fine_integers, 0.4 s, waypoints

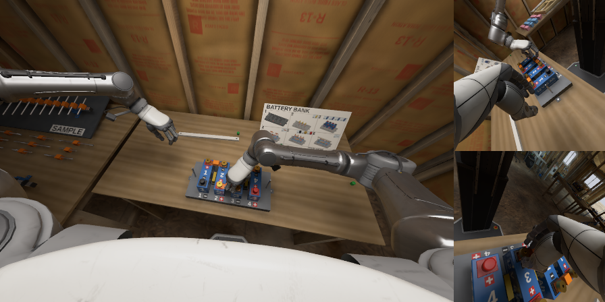R 379 -16 140, 2 0 -100, -66 75 -1, 29, tips 15 28 134, 26 73 135, 7 73 135, -11 44 71. L 506 300 262, 0 0 -100, 20 98 0, 28, tips 15 -28 134, 26 -72 135, 7 -73 135, -11 -44 71. Base. Head 5 55. Camera 128 8 761, 57 5 -82, 9 -100 0
37930,-1632,14025,-10962,29248,-141,2853,1493,2827,13379,2576,7297,13502,652,7301,13546,-1081,4358,7112,50630,29957,26222,3120,31251,-72,2814,1487,-2825,13438,2558,-7243,13515,695,-7276,13523,-1075,-4385,7079,0,0,0,929,9614

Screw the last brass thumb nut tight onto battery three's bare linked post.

37783,-1548,14126,-22605,21796,-38,2809,1492,2803,13423,2574,7303,13500,650,7295,13498,-1080,4360,7118,50592,30006,26229,3117,31246,-75,2831,1454,-2793,13361,2556,-7248,13513,641,-7286,13489,-1073,-4366,7020,-5,2,1,949,9615
